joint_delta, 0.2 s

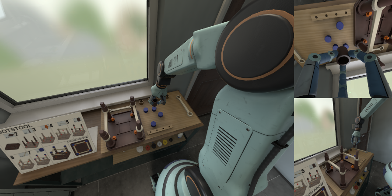R joints 2 9 119 11 41 -62, 426 15 240, 11 12 -99, 61 78 17, 30, tips 0 -22 146, 19 12 146, -21 12 146. Torso joints 313. Base. Camera 44 187 743, 63 -19 -75, -29 -96 0

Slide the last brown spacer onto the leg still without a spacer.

R445445531490529500486t500513494i484490491m517491492 B500500500
